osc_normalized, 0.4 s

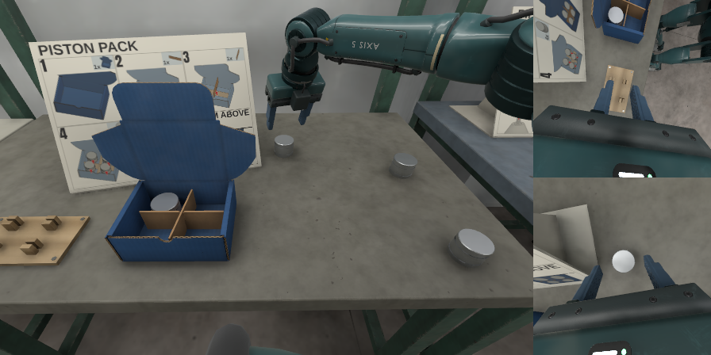R 639 -125 914, 34 7 -94, 18 -98 0, 72. L 430 363 1033, -5 -42 -90, -99 12 1, 30. Base. Head -7 40. Camera 113 -11 1192, 76 -10 -65, -13 -99 0

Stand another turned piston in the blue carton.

[0.024, 0.006, -0.200, 0.001, 0.004, 0.003, -0.20, 0.000, 0.000, 0.000, 0.000, 0.000, 0.000, 0.45, 0.000, 0.000, 0.000, 0.000, 0.000]
